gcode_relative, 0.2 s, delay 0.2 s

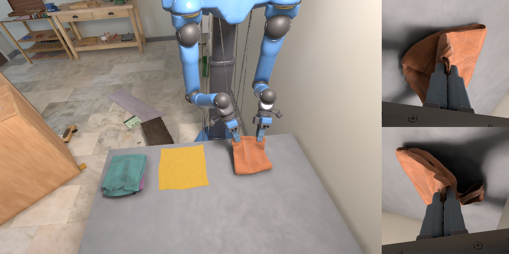R 430 -9 915, 38 34 -86, -91 0 -41, 6. L 428 109 898, 49 -17 -85, 87 0 50, 6. Base. Camera 991 -236 1643, -68 -1 -73, 6 100 -6

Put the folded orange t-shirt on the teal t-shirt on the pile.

T1 G91 G1 X0.0 Y0.0 Z0.0 A0.0 B0.0 C0.0 S6.6
T2 G91 G1 X0.0 Y0.0 Z0.0 A0.0 B0.0 C0.0 S40.1
